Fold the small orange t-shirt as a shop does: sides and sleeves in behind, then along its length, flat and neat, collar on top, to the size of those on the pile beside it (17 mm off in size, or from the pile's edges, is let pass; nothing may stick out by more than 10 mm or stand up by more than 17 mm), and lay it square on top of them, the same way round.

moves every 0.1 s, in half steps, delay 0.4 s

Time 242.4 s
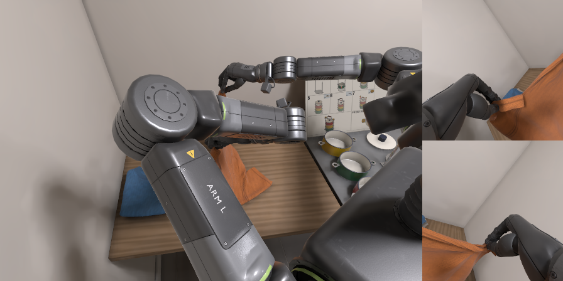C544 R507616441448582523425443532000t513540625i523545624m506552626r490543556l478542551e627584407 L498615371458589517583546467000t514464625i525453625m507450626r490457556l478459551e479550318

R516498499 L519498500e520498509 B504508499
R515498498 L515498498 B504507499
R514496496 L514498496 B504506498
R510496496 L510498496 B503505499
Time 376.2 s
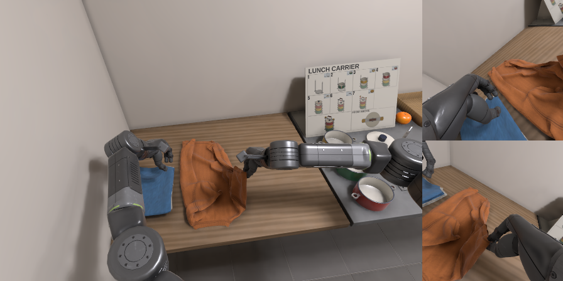C544 R525660381479598497486500599000t514539625i522548625m507548626r490543556l478542551e618618352 L456656389519598499483503401022t515472624i524435625m506434625r490460566l478461559e465611293

R457496491
R454500491499500503500
R453504492500500504500
R453508492500500504500
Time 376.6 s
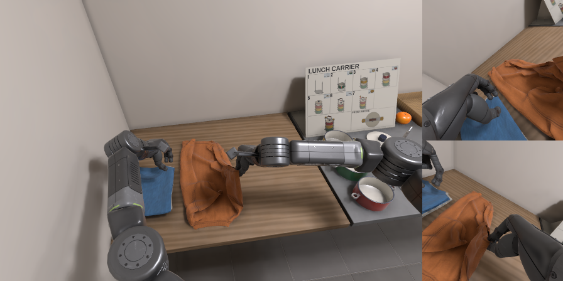C544 R517656380478598496486500599000t514539625i522548625m507548626r490543556l478542551e612616351 L456656389519598500483503401022t515472624i524435625m506434625r490460566l478461559e465611293

R454510491500500504500
R457510491500500504500
R459512490e459504483
R463516493e461504482
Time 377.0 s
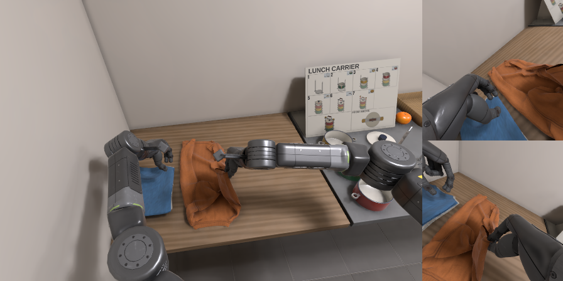C544 R508657378477597496486501599000t514539625i522548625m507548626r490543556l478542551e604616349 L456656389519598499483503401022t515472624i524435625m506434625r490460566l478461559e465611293

R465520493499500503500e461508482
R471522495
R472524494
R477524493501500502500
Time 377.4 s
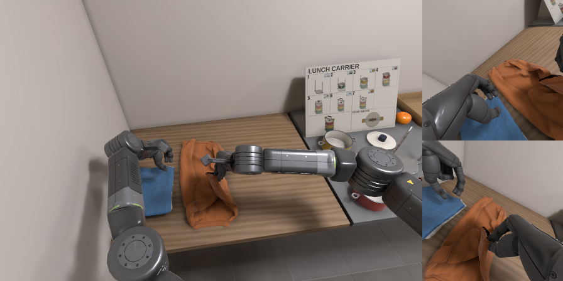C544 R500660377475597496486500599000t514539625i522548625m507548626r490543556l478542551e596618345 L456656389519598499483503401022t515472624i524435625m506434625r490460566l478461559e465611293

R481522495
R485518495
R491514496
R495508496501500502500
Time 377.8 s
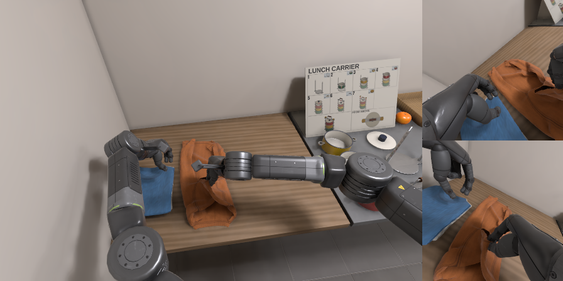C544 R494664376474596495486501599000t514539625i522548625m507548626r490543556l478542551e589620342 L456656389519598499483503401022t515472624i524435625m506434625r490460566l478461559e465611293

hold
hold
hold
hold
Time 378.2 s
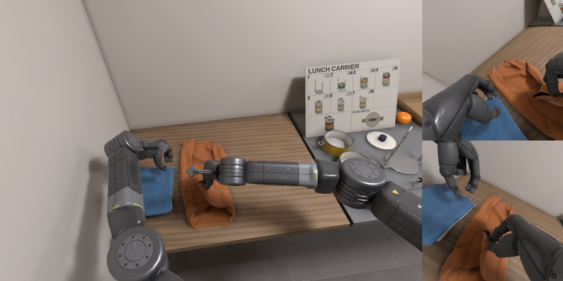C544 R490669375474596496486500599000t514539625i522548625m507548626r490543556l478542551e586622340 L456656389519598499483503401022t515472624i524435625m506434625r490460566l478461559e465611293

hold
R503500501
R501504502501500497500
R500512504501500494500
R499516506503500493500
R500518507503502493500
R500518507505502492500
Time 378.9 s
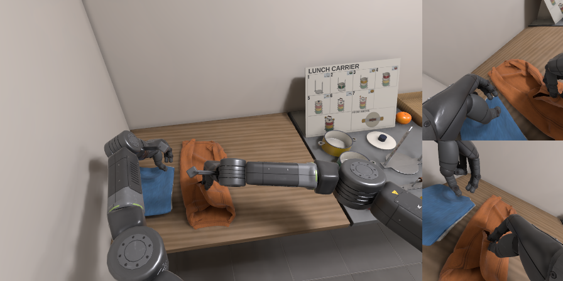C544 R489669375473596496486500599000t514539625i522548625m507548626r490543556l478542551e586623340 L456656389519598499483503401022t515472624i524435625m506434625r490460566l478461559e465611293

R501518509505500492500
R501516506504500495500
R501514506504500495500
R499510503502500496500
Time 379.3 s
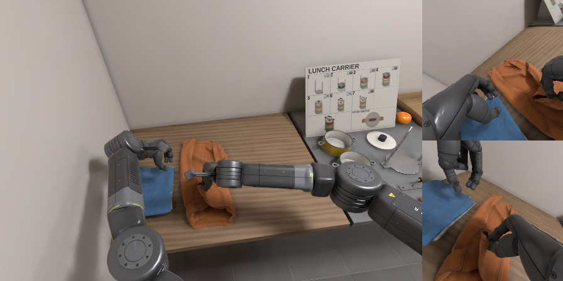C544 R489672377477597498486499599000t514539625i522548625m507548626r490543556l478542551e583624338 L456656389519598499483503401022t515472624i524435625m506434625r490460566l478461559e465611293

R501504502
hold
hold
R503498498
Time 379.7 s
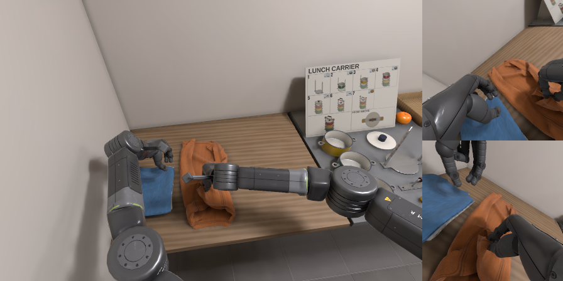C544 R489676379481598500486497599000t514539625i522548625m507548626r490543556l478542551e580625336 L456656389519598499483503401022t515472624i524435625m506434625r490460566l478461559e465611293

hold
Rt503521492i499492497m498493495l500500501
Rt502508496i501503500m499503498r500500503
R503496498t501494499i501514501m499514500r501496506l501498505
Rt500488499i500514500m500518500r501496507l501497507
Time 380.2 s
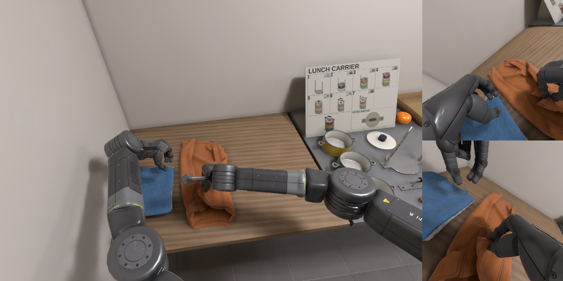C544 R489677379482598500486497599000t514539625i522548625m507548626r490543556l478542551e579625335 L456656389519598499483503401022t515472624i524435625m506434625r490460566l478461559e465611293

Rt500486500i500518499m499517501r500498507l501498506
Rt500491500i500511499m500508500l500499504
Rt500497500i500505500m500502500
hold
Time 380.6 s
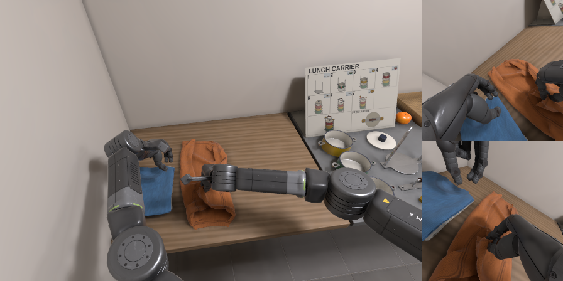C544 R489677379482598500486497599002t515538624i523554626m507556625r490541560l478540554e579625335 L456656389519598499483503401022t515472624i524435625m506434625r490460566l478461559e465611293

Rm500499500
hold
R502496499
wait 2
R503496498
